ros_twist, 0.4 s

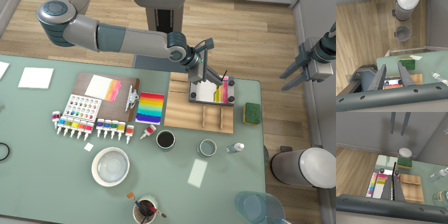R 499 305 136, 1 72 -70, 100 0 2, 5. L 496 543 177, 0 0 -100, 100 4 0, 40. Base. Camera 863 145 770, -31 -5 -95, -12 99 -1

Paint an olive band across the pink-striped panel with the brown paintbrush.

right_twist: {linear: {x: -0.082, y: 0.000, z: 0.000}, angular: {x: 0.00, y: 0.00, z: 0.00}}
right_gripper: {position: 0.000}
left_twist: {linear: {x: 0.000, y: 0.000, z: 0.000}, angular: {x: 0.00, y: 0.00, z: 0.00}}
left_gripper: {position: 0.040}
cmd_vel: {linear: {x: 0.000, y: 0.000}, angular: {z: 0.000}}
